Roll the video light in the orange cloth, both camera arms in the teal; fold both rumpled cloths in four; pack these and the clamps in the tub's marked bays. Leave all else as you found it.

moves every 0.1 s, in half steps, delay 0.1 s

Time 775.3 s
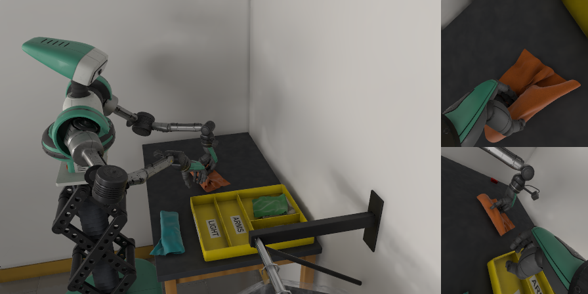C528 R465739614505600508556491583026t515526624i521568625m504567625r487568622l472569609e409677518 L469763675439576479428435475039t515484624i521430626m504431626r488432622l472432611e401713708

L507492502r500490499l501489498e506490505
L507490502500500497500t500502500l500495499
L504488502503500490500i500499500
L501488502507498482500r500499500
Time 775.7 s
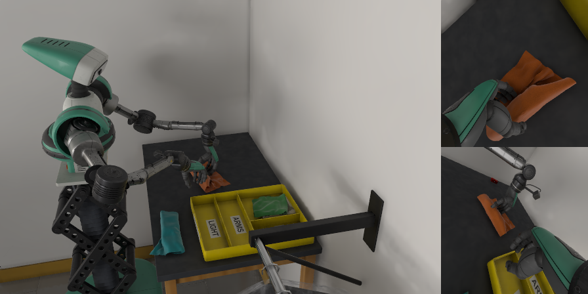C528 R465739614505600508556491583026t515526624i521568625m504567625r487568622l472569609e409677518 L471762675439577479428436475060t515491624i521415625m504416626r488416621l473414609e402711710

L494490499508498477500
L492492499509496476500i500501500
L489494498511496472500
L489494496513498470500
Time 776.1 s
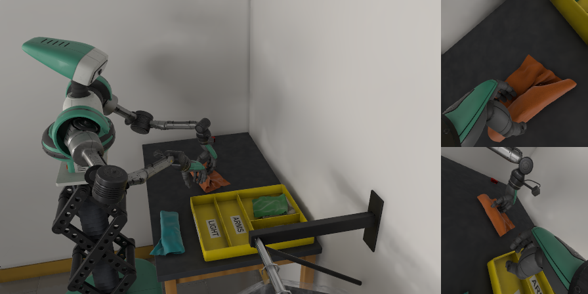C528 R465739614505600508556491583026t515526624i521568625m504567625r487568622l472569609e409677518 L470760676451586482420448471060t515491625i521415625m504416626r488415621l472413609e397714714

L488496497513498470500
L488496497513496468500
L486498495513496468500e458522514
L485498494515498466500e458522511
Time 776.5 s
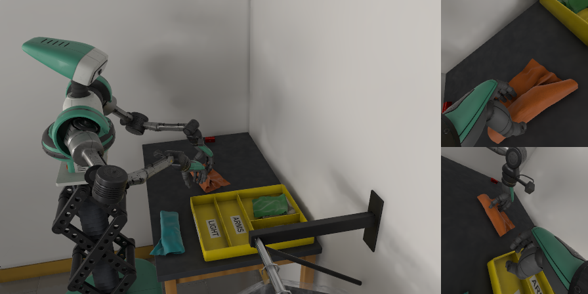C528 R465739614505600508556491583026t515526624i521568625m504567625r487568622l472569609e409677518 L469760675472595489411470465060t515491625i521416625m504416626r488415621l472413609e390718719

L485500494515498466500
L488500494515496466500
L489500496515496466500
L488502494515496466500
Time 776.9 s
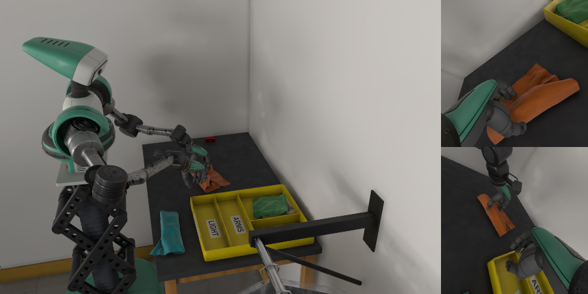C528 R465739614505600508556491583026t515526624i521568625m504567625r487568622l472569609e409677518 L467759674493600497408492462060t515491625i521416625m504416626r488415621l472413609e382722721

L486504495514498469500
L488504494514498472500
L489504496512498473500
L492504496512496473500
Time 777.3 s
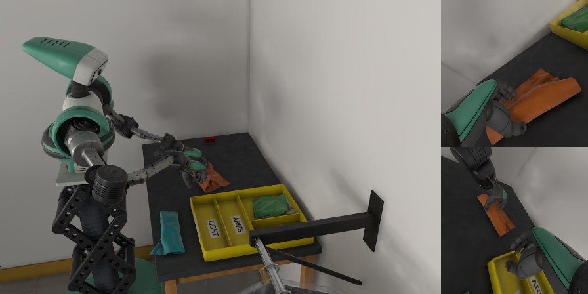C528 R465739614505600508556491583026t515526624i521568625m504567625r487568622l472569609e409677518 L465760673518598508410519460060t515491625i521416625m504416626r488415621l472413609e376724723

L492504496512498476500
L495506496510498480500
L499510498506498488500
L504514502
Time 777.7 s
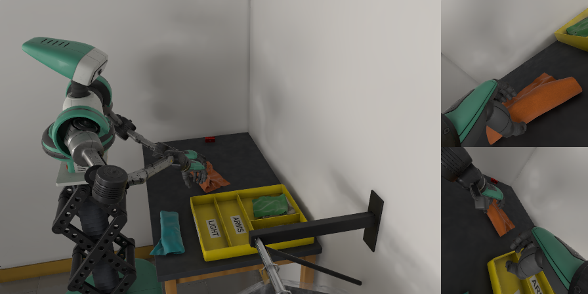C528 R465739614505600508556491583026t515526624i521568625m504567625r487568622l472569609e409677518 L464760673534593516416537461060t515491625i521416625m504416626r488415621l472413609e372725722

L505514504
L505514504
L504508502
hold
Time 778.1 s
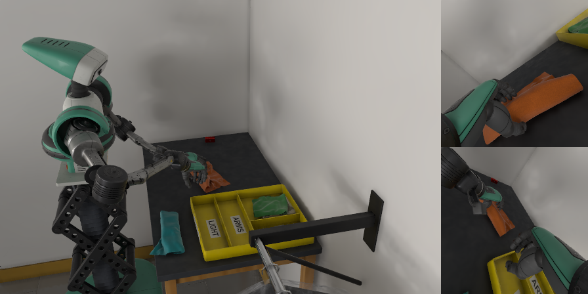C528 R465739614505600508556491583026t515526624i521568625m504567625r487568622l472569609e409677518 L465763673536592517417539460060t515491625i521416625m504416626r488415621l472413609e372726721

hold
L500500500
hold
Lt500495500i500505500m500505500r500505500l500505500
hold
Li500505500m500505500r500505500l500504500
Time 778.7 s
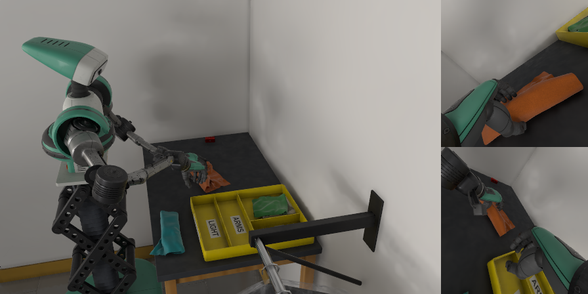C528 R465739614505600508556491583026t515526624i521568625m504567625r487568622l472569609e409677518 L466764673536592517417539460055t515488625i521419625m504418626r488418621l473417609e372726721

Lt500496500i500505500m500506500r500505500l500504500
Lt500496500i500505500m500506500r500505500l500505500
Lt500496500i500505500m500506500r500505500
Lt500496500i500505500m500506500r500505500l500504500
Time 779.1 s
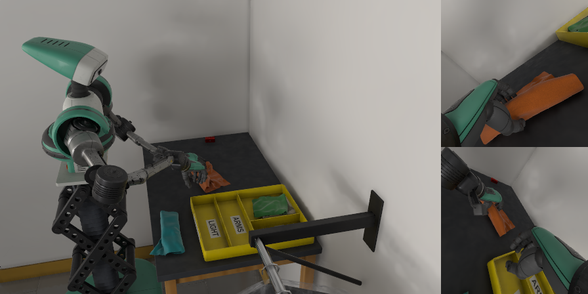C528 R465739614505600508556491583026t515526624i521568625m504567625r487568622l472569609e409677518 L466764673536592517417539460045t515484625i521424625m504425626r488424621l472422609e372726721

Lt500495500i500505500m500506499r500505500l500505500
Lt500499500i500505500m500507499r500505500
Li500506500m500507499r500505500l500505500
Li500506499r500505500l500505500
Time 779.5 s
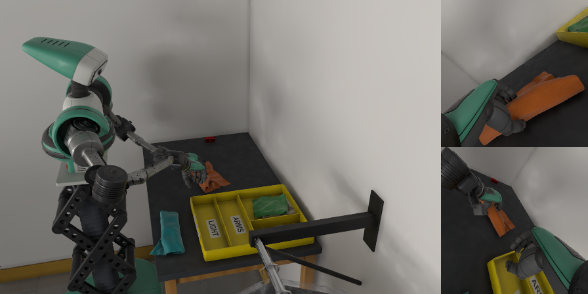C528 R465739614505600508556491583026t515526624i521568625m504567625r487568622l472569609e409677518 L466764673536592517417539461043t515487625i521428626m504429626r488429622l472427609e372726721

Li500507499m500506499r500505500l500505500
Lt500497499m500506499r500505500l500505500
Lm500506500r500506500l500505500
Lt500496500i500505500m500506500r500506500l500506500
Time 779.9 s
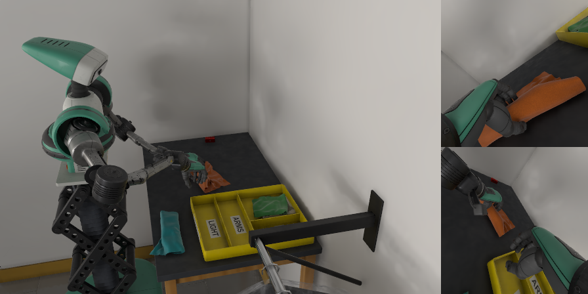C528 R465739614505600508556491583026t515526624i521568625m504567625r487568622l472569609e409677518 L466764673536592517417539461043t515490625i521432625m504433626r488434622l472434609e372726721

Li500505500m500507499r500506499l500506500
Lt499495500i500506500m500508499r500507499l500506500
Lt499495500i499507500m500508499r500507499l501506500
Lt499495500i499508500m500502499l501506500
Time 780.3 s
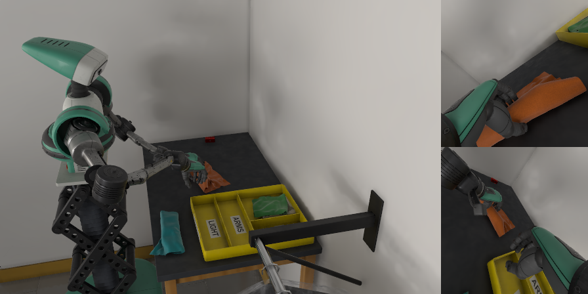C528 R465739614505600508556491583026t515526624i521568625m504567625r487568622l472569609e409677518 L466763673536592517417539461042t516494625i522435626m504437627r487438622l472441610e372726721

Lt499495500i500509499r500507499l501506500
Lt499492500i500506498m500504498r501507499l500502499
Lt499486500i500508497m500506499r501503499
Lt500479499i499510496m501506498r501504498
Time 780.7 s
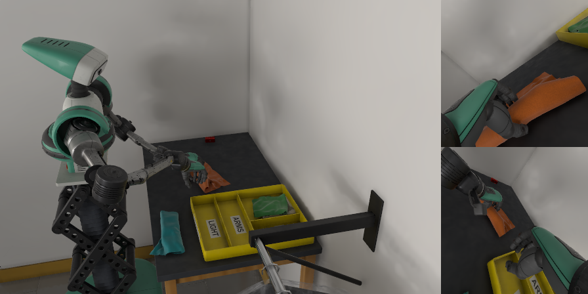C528 R465739614505600508556491583026t515526624i521568625m504567625r487568622l472569609e409677518 L466763673536592517417539461042t516496624i521438627m504440626r487442623l472445609e372726721

Lt500477498i499511496m501506498
Lr500503499
hold
Li500512497
Lm500507498l501501500
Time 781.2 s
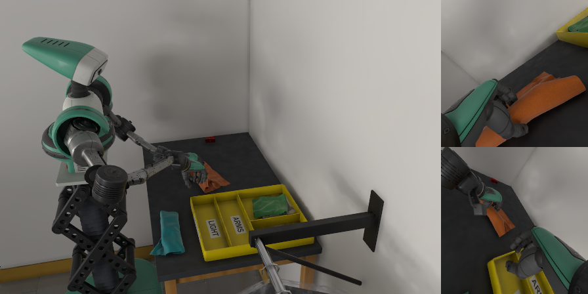C528 R465739614505600508556491583026t515526624i521568625m504567625r487568622l472569609e409677518 L466763673535592517417539461042t517496624i521438626m504440626r487442622l472445609e372726721

hold
Lt499477498i499513496l500502500
L500502500498502504500m500508497
L503500500494502509500e508492507
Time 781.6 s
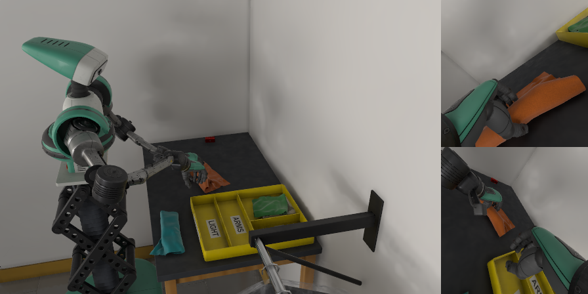C528 R465739614505600508556491583026t515526624i521568625m504567625r487568622l472569609e409677518 L466763673535592517417539461041t517495624i521438627m504440626r487441622l472445609e372726721

L504500502490502517500
L508498504488502524500
L508498504486504528500t499476498
L508496504486504531500
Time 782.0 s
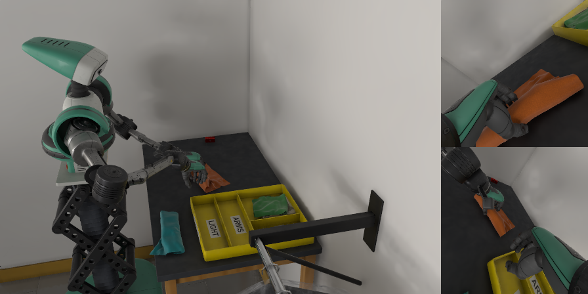C528 R465739614505600508556491583026t515526624i521568625m504567625r487568622l472569609e409677518 L466764674523597510412525460041t517495624i521438627m503440626r487442622l472446609e374724722

L507496502486504531500
L508494501487504530500
L508494501487504530500r501503499l501501500
L508496501486504531500
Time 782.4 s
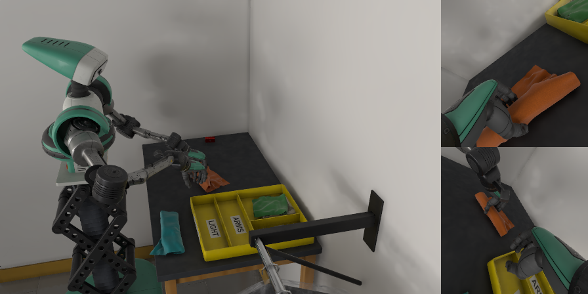C528 R465739614505600508556491583026t515526624i521568625m504567625r487568622l472569609e409677518 L467764674502600501408502462041t517495624i521438627m503440626r487442622l472446609e379723722

L507498502486502531500
L507498502487502530500i499514496e534484492
L507500502487504530500l500501500
L507500502487504530500
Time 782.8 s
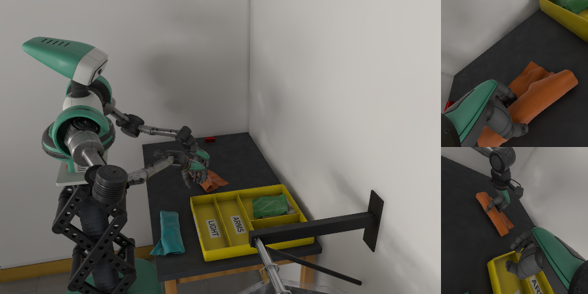C528 R465739614505600508556491583026t515526624i521568625m504567625r487568622l472569609e409677518 L468764674480598492409479464041t517495624i521438627m503440627r488442622l473446609e385721719

L506500501488504531500
L507502502488504531500t499476498l500501500
L506500501487504530500
L506500501489504528500m501509497
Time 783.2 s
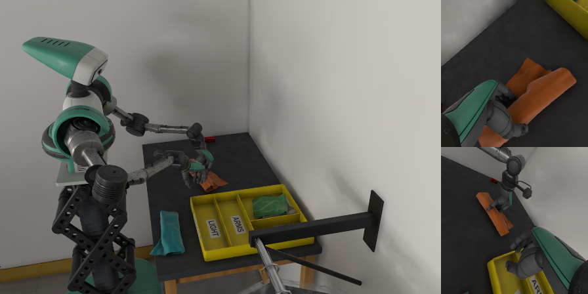C528 R465739614505600508556491583026t515526624i521568625m504567625r487568622l472569609e409677518 L469765674459590485415457470041t517495624i521437627m503440627r488442622l473447610e392718716

L503500500491504524500
L503500500493502518500
L503500500496500511500
L501500502499500506500
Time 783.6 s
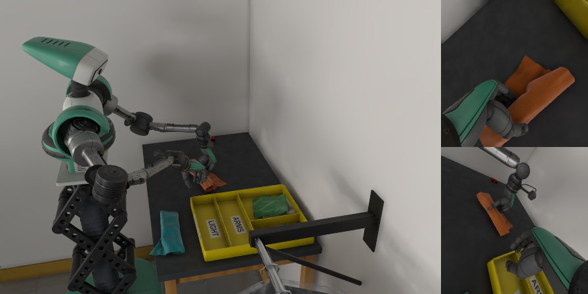C528 R465739614505600508556491583026t515526624i521568625m504567625r487568622l472569609e409677518 L469765674446582481422442474041t517495624i521437627m503440627r488442622l473447610e398715712

L500498500
hold
Li500515495
hold
